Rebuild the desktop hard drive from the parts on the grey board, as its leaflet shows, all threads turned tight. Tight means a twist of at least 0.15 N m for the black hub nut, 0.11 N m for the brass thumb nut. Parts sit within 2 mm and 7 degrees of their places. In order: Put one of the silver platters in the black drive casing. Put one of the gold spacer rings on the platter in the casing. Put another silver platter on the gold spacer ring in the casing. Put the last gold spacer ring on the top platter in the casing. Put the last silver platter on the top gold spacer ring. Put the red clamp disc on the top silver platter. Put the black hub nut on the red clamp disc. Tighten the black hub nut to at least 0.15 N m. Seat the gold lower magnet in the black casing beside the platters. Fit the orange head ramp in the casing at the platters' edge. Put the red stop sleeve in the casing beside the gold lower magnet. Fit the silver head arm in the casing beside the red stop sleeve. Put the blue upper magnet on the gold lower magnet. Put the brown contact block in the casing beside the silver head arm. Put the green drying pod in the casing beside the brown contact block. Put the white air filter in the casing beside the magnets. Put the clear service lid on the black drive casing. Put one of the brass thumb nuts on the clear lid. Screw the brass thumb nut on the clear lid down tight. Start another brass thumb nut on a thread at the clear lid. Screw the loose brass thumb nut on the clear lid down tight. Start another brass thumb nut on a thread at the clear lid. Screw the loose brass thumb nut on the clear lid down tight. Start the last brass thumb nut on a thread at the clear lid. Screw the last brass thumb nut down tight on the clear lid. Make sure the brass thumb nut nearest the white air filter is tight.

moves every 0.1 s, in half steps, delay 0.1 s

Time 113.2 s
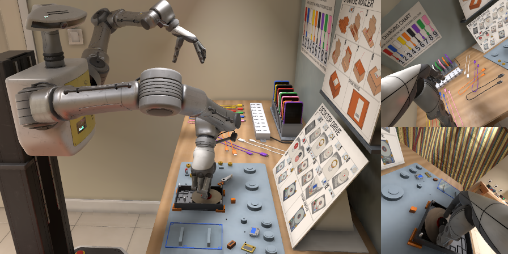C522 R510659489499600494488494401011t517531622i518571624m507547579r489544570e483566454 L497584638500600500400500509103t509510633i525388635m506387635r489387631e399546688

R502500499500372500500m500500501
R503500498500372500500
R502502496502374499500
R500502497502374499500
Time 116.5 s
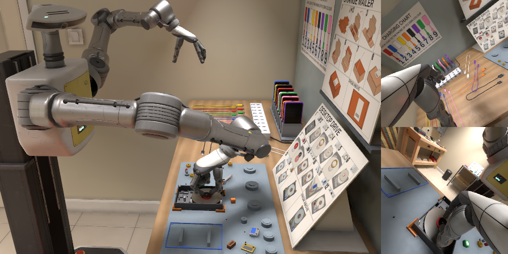C522 R510658490494600499400494497007t517534622i518567624m507548568r489546561e481579446 L497584638500600500400500509103t509510633i525388635m506387635r489387631e399546688

R502506493502626499500
R501506494502628499500
R501506494503628500500
R501506494503628500500
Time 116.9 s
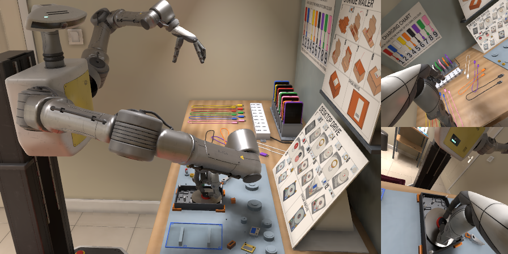C522 R510659490496600503427495568008t517534622i518567624m507548568r489546561e470582427 L497584638500600500400500509103t509510633i525388635m506387635r489387631e399546688

R501506494503628500500
R501506494502626499500
R499506496502618499500
R500506497502608499500e477402500
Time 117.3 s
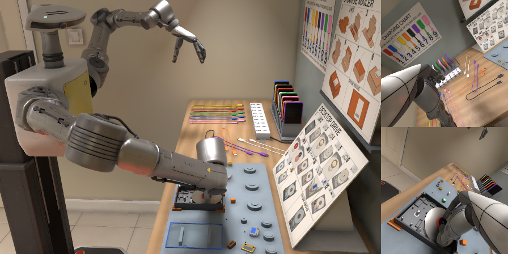C522 R510659489500600504507496600007t517534622i518567623m507548568r489546561e454578409 L496584638500600500400500509103t509510633i525388635m506387635r489387631e399546688

R500506497504572499500
R500504497504532499500
hold
R502504496500500500500
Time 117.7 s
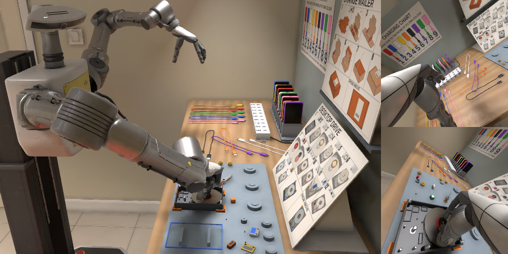C522 R510659489503600505556494583008t517534622i518567624m507548568r489546561e450565409 L497584639500600500400500509103t509510633i525388635m506387635r489387631e399547688

hold
hold
hold
Rt500507498i501493498r500501500
R502504499500494500500t500503499i500497499
